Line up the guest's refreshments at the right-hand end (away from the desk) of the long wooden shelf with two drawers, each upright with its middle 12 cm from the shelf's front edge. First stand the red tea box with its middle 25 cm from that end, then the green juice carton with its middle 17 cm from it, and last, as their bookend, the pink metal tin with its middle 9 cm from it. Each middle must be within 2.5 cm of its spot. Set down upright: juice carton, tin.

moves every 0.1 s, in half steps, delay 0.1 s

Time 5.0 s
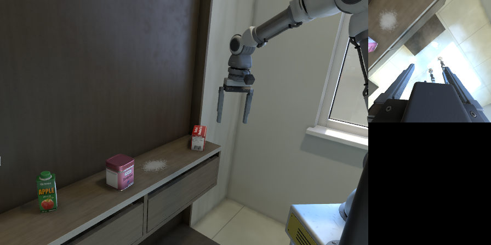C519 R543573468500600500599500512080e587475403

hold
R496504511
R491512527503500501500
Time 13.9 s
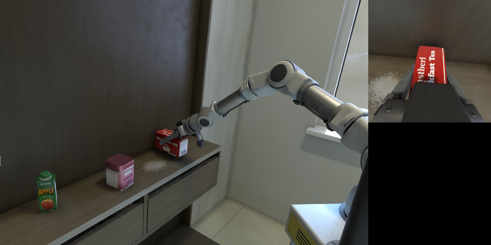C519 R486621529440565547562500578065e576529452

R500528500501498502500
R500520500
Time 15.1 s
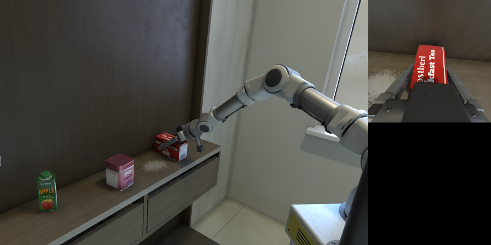C519 R486626529440564547562500579080e572532452

hold
R511488490e494474487
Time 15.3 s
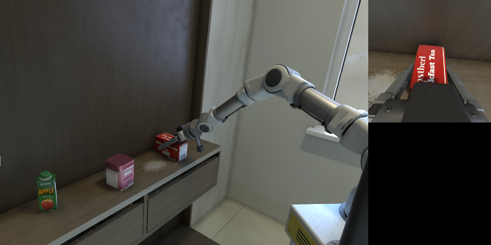C519 R486626529440564547562500579080e573532452

R524472480e491448476
R538454469e494424465
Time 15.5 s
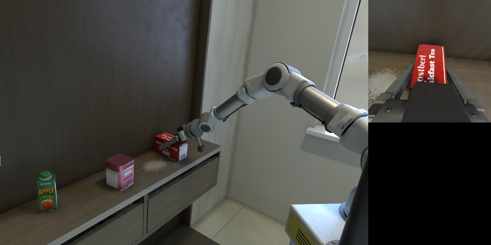C519 R488625528440564547562500579080e572531451

R551446462e506414462
R551442458e515416462
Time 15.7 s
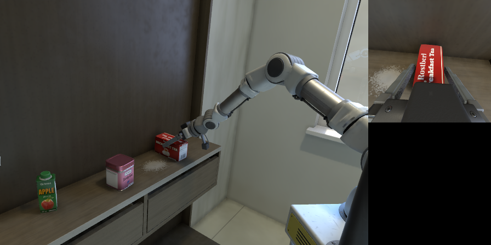C519 R492619524439564547562500579080e571523447

R542446458500498500482e519426465
R520456453500496500500
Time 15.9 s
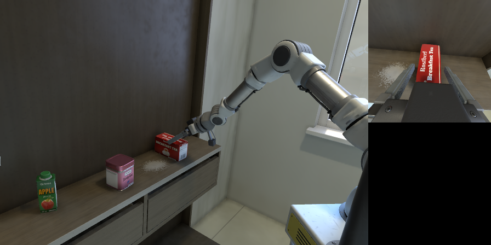C519 R497613520439564548562500579080e572514443

R496464444500492500500
R465474426500482500500
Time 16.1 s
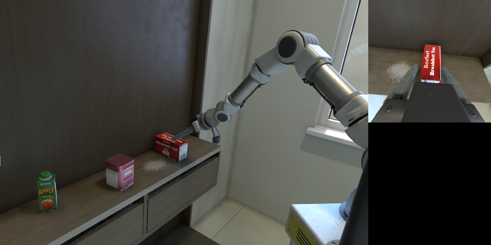C519 R499609515438563547560500580062e574507439

R443480414501474502500
R427486406502468504500
